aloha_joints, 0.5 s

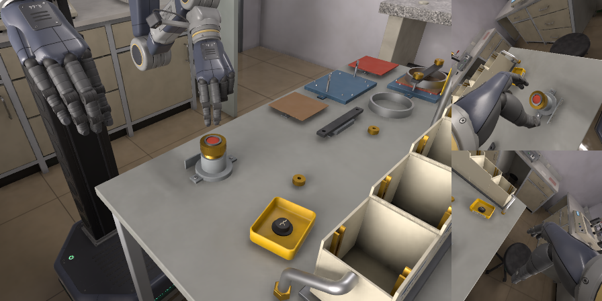R joints 46 67 -72 118 43 -97 55, 468 -156 284, 0 0 -100, 100 0 0, 96, tips 15 -12 123, 21 106 124, 4 106 125, -13 107 122, -28 104 102. L joints -25 8 21 117 14 -90 -24, 427 112 156, 0 0 -100, -85 52 0, 81, tips 16 1 125, 24 -95 126, 6 -94 126, -10 -40 64, -22 -40 57. Torso joints 679. Base. Camera 911 -304 506, -58 56 -59, 70 71 -1
[-0.442, 0.137, 0.370, 2.034, 0.237, -1.574, -0.413, 0.84, 0.016, 0.001, 0.125, 0.024, -0.095, 0.126, 0.006, -0.094, 0.126, -0.010, -0.040, 0.064, -0.022, -0.040, 0.057, 0.805, 1.168, -1.249, 2.057, 0.753, -1.693, 0.957, 1.00, 0.015, -0.012, 0.123, 0.021, 0.106, 0.124, 0.004, 0.106, 0.125, -0.013, 0.107, 0.122, -0.028, 0.104, 0.102, 0.679, 0.000, 0.000, 0.000]

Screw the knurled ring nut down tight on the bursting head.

[-0.504, 0.088, 0.325, 2.225, 0.045, -1.664, -0.092, 0.84, 0.016, 0.001, 0.125, 0.024, -0.095, 0.126, 0.006, -0.094, 0.126, -0.010, -0.040, 0.066, -0.021, -0.039, 0.059, 0.804, 1.168, -1.249, 2.055, 0.753, -1.692, 0.957, 1.00, 0.015, -0.012, 0.123, 0.021, 0.106, 0.124, 0.004, 0.106, 0.125, -0.013, 0.107, 0.122, -0.028, 0.104, 0.102, 0.679, 0.000, 0.000, 0.000]
